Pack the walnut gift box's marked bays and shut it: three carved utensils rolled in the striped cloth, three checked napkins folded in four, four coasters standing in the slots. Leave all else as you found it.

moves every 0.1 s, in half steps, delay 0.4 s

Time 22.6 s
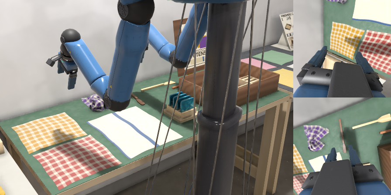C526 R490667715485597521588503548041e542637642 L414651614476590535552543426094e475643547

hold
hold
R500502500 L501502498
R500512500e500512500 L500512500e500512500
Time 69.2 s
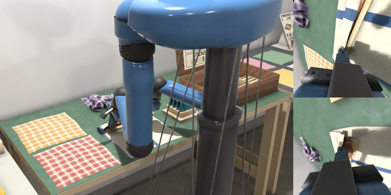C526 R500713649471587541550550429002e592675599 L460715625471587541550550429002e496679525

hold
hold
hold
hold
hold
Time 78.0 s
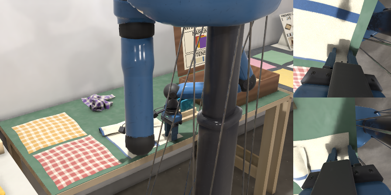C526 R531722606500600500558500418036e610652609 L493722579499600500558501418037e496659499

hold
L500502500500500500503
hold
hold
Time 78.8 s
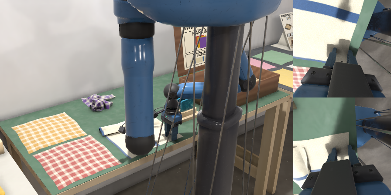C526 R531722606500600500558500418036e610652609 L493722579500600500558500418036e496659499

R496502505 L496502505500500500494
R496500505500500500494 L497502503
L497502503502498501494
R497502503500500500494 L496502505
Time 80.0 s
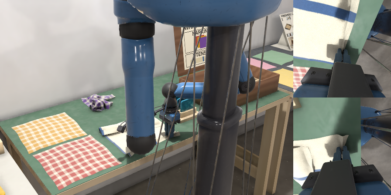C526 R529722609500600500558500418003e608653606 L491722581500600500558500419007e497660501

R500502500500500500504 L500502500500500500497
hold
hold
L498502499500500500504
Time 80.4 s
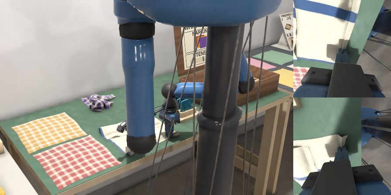C526 R529722609501600500558500418002e608654606 L491722582500600500558500419002e497660502

hold
L500502500
hold
hold
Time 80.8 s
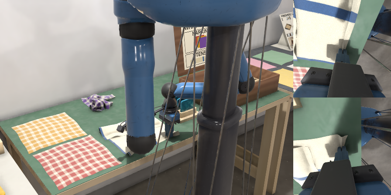C526 R529722609500600500558500418002e608654606 L491722582500600500558500419002e497660502

R499496502 L499496502502500501500
R497488503501500503500 L497486501503500503500
R496476505505500506500 L496472505505500504500
R496464507508500507500 L495460509506500506500
R493454510511500505500 L492452512508500507500
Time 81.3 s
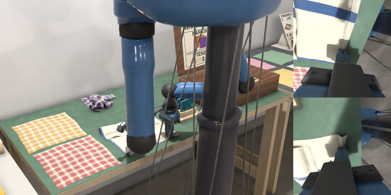C526 R529722609500600500558500418002e608654606 L491722582500600500558500419002e497660502

R488450513511500505500 L491446516510500507500
R484452518512500508500 L485446521512500508500
R483454522512500510500 L482448526514500510500
R482454526512500510500 L479450529514500510500
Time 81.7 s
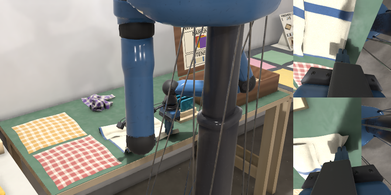C526 R528717610497600504558505418002e609653607 L490716583497600504558505419002e497659501

R480456530514500509500 L478450531512500510500
R478460531514500509500 L477454533512500508500
R475462532512500508500 L474458536512500508500
R474466536510500507500 L471464539508500507500
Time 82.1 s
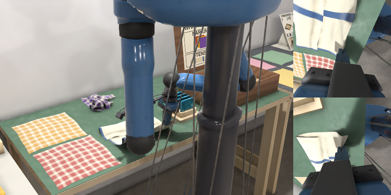C526 R525706614491599512557515419002e610653608 L487704587491599513557516420002e497659501

R474472538507500504500 L469468541506500506500
R471476541505500504500 L467472544505500504500
R471480541507500504500 L469476547505500504500
R471484541 L467480546505500504500
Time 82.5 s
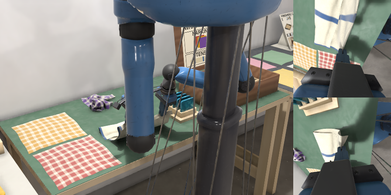C526 R520697620485597521556526421002e608654607 L482694595485596522556527421002e497661505

R468488542504500501500 L467482546
R469494541500500500500 L467490546
R469498541498500499500 L467496546498500499500
R470502543497500497500 L467500546496500499500
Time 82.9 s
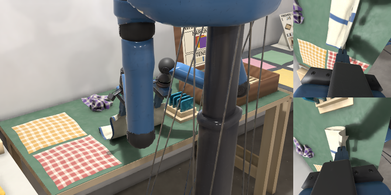C526 R514691629482595526555532423002e601656602 L475688604482595526555532423002e497663516

R470504543497500497500 L467502546495500496500
R474504538497500497500 L469502541
R478502531497500497500 L474502536496500499500
R485502521 L482500524
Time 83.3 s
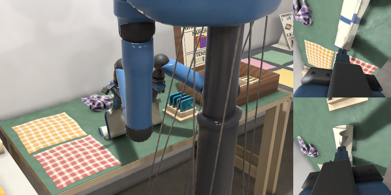C526 R507690639482595526555532423002e590660600 L468686615481595527555533423002e495663528

R492500512 L490500514
R496500505 L496500505
R500500500500500500500 L499498502501498498500
R500498500
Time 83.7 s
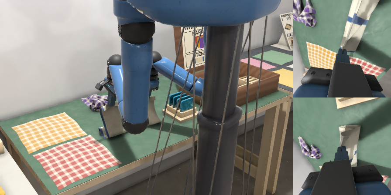C526 R501691647484596523556528422002e579662602 L461686624483596523555529422002e491662540

L500500500500500500500
R500500500
hold
R497502501498500499500 L499502504
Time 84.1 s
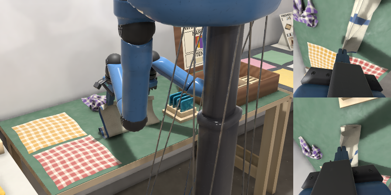C526 R500691649484596523556528422002e577663603 L460686626484596523556528422002e490662542

R494506506 L495506509498500499500
R489512515497500497500 L488512517497500497500
R485518521493500496500 L482518524495500496500
R480522525492500493500 L476522530495500496500
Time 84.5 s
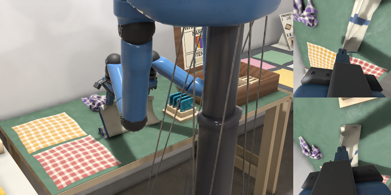C526 R500691649484596523556528422002e577663603 L459687626484596523556528422002e490662542

R477524528492500493500 L475524534495500496500
R477526528490500493500 L475526534495500496500
R479526527490500493500 L477528535493500496500
R482528526490500493500 L477530533494500494500
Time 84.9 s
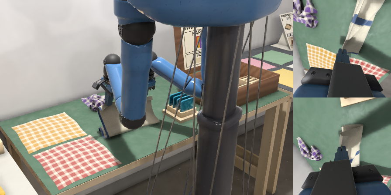C526 R498694652486597519557524421002e572663605 L457689629485597520556525421002e489661547

R484530524488500492500 L478532531494500494500
R485530522486500491500 L481534528493500496500
R485532521486500490500 L481536528491500495500
R486532519486500490500 L482538526492500493500
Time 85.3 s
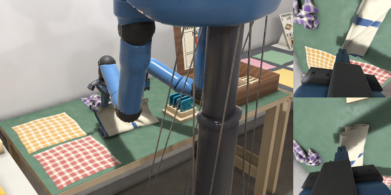C526 R493699658492599512558514420002e563663610 L452695637489598515557519420002e485658556

R486532519486500490500 L482540524494500494500
R488532517486500491500 L485544521493500496500
R490532514488500492500 L489544515493500496500
R493532508490500493500 L493540510493500496500
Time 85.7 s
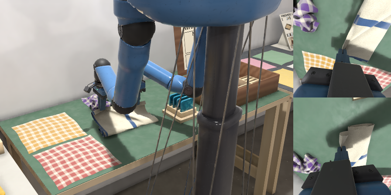C526 R489707663499600502558502419002e554662617 L447703644493599509558511419002e480654565

R496530505492500493500 L494536505495500496500
R499522504495500496500 L497526501
R500512500497500497500 L500514500
L500504500500500500500
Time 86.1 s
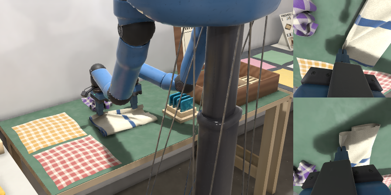C526 R487714667506599491558489419002e546659623 L444713649498600503558504419002e476648573

R501500498
hold
R500500500
hold
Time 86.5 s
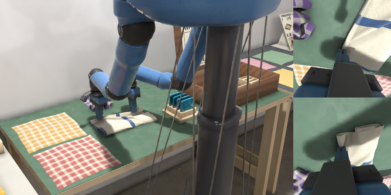C526 R486719668510599486557483420002e543658626 L443719649499600501558501418002e474646577

hold
R500498500500500500522 L500500500500500500522
R499498502 L499500502
R497498503 L497498503
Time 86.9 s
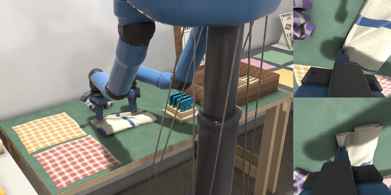C526 R486719668510599486557483420002e543658626 L443719649499600500558501418002e474645577

R496496505 L496496505
R496496507 L496496507
R496496505 L496498507
R497496503 L496498505
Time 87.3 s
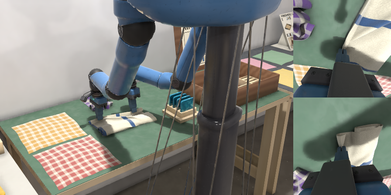C526 R486719668510599486557483420008e543658627 L443719649499600500558501418002e474645577

R497498503
L500498500
hold
hold
